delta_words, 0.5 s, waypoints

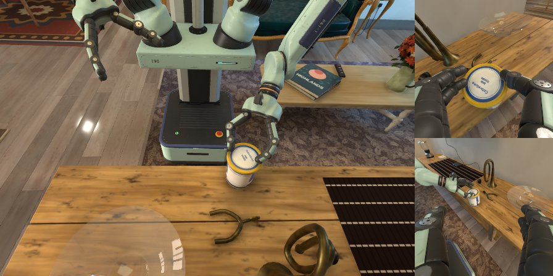R -200 296 512, 64 52 -57, -71 10 -70, 152, tips 0 -92 177, 15 90 178, -15 90 178. L 125 500 343, -36 55 -75, -85 13 51, 69, tips 0 45 174, 15 -46 177, -15 -47 176. Camera 653, 2 79 62, 100 -2 0

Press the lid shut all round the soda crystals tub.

R down 1 near 2 tipaway 0 L right 1 up 8 near 2 tipaway 1 cw 1 tipright 1 open 2t500504502i500500500m500502501
